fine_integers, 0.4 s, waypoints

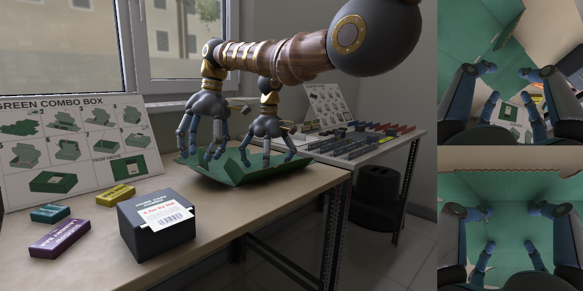R 591 -46 780, 1 0 -100, 77 64 1, 106, tips 0 -63 177, 64 -1 177, 1 64 178, -66 -1 178. L 625 207 866, 2 21 -98, -100 10 0, 70, tips 0 38 181, 53 0 184, 0 -52 184, -52 0 184. Base. Camera 57 583 1067, 76 -59 -26, -62 -79 -1
59109,-4589,77956,13333,28346,120,10648,0,-6255,17720,6368,-81,17699,63,6352,17793,-6573,-93,17760,62457,20700,86602,-20013,22042,2123,7041,0,3808,18065,5273,1,18361,-18,-5193,18380,-5176,20,18373,0,0,0

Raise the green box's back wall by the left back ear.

58959,-4720,76541,13255,28327,108,11802,0,-6869,17847,6907,4,17892,-1,6914,17921,-6857,-6,17897,67800,17793,88602,-15911,26265,1329,5052,0,3515,17916,3514,2,17889,-17,-3443,17867,-3518,20,17902,-20,-19,-12
